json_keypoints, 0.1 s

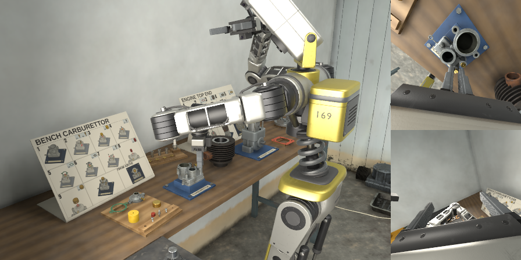R 294 82 1421, 27 96 -7, 95 -27 -15, 110. L 369 130 922, 0 0 -100, 48 -87 0, 12. Base. Camera -371 1106 1482, 58 -75 -33, -79 -61 -2
{"right": {"points": [261.9, -33.1, 1430.0, 232.0, 100.1, 1431.2, 355.5, 64.5, 1411.5]}, "left": {"points": [369.2, 130.1, 1042.1, 376.5, 115.9, 922.2, 361.1, 143.7, 922.1]}, "base": [0.0, 0.0, 0.000]}

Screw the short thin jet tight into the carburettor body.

{"right": {"points": [262.0, -33.1, 1430.0, 232.1, 100.1, 1431.2, 355.5, 64.5, 1411.4]}, "left": {"points": [369.3, 130.0, 1042.2, 373.4, 120.8, 922.2, 364.3, 138.6, 922.2]}, "base": [0.1, -0.1, 0.000]}
